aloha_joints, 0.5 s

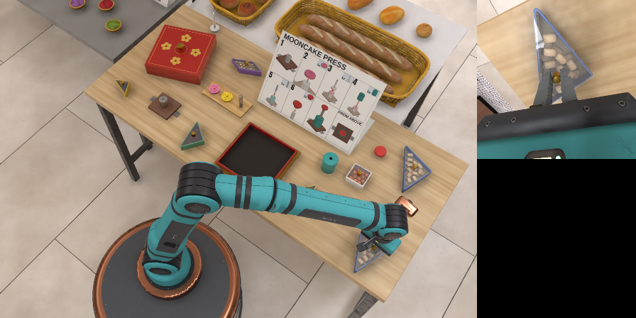R joints 80 14 95 0 71 -50, 188 -710 47, 0 0 -100, 50 87 0, 14. Base. Camera -411 -443 1536, 47 14 -87, 25 -97 -2
[1.392, 0.238, 1.660, -0.002, 1.242, -0.869, 0.13, 0.000, 0.000, 0.000]

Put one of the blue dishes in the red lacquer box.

[1.392, 0.227, 1.621, -0.002, 1.292, -0.869, 0.00, 0.000, 0.000, 0.000]
